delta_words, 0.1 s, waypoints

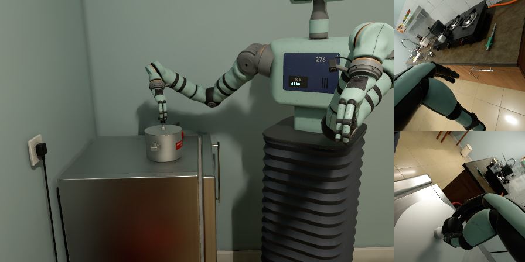R -150 326 1384, 0 100 0, 16 0 -99, 27, tips 14 19 104, 21 59 105, 6 59 105. L 304 205 689, 0 100 0, 58 0 82, 81, tips 13 10 103, 18 -89 104, 3 -90 105. Base. Camera 1349, -1 27 96, 100 3 0

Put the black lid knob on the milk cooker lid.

R down 9 cw 1 close 14t502520494i498490497m500489496 L near 1 tipaway 0 B500500501
